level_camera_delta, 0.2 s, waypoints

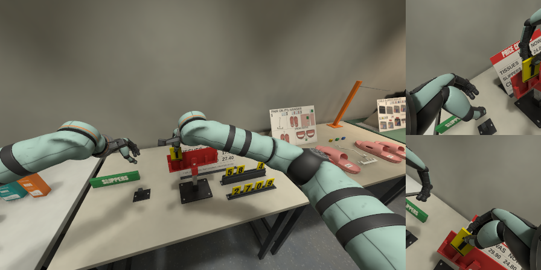R -103 310 417, -27 95 14, -24 -21 95, 0, tips 13 33 105, 20 47 105, 5 45 105. L -247 326 381, 31 94 15, 25 7 -97, 26, tips 13 -20 105, 20 -59 105, 5 -58 105. Base. Camera 628, 0 52 86, 100 0 0

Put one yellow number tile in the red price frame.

R490502509501500501499t501511496i499496498m499493496 L500500500500500500499t500500500m500500500 B500500500
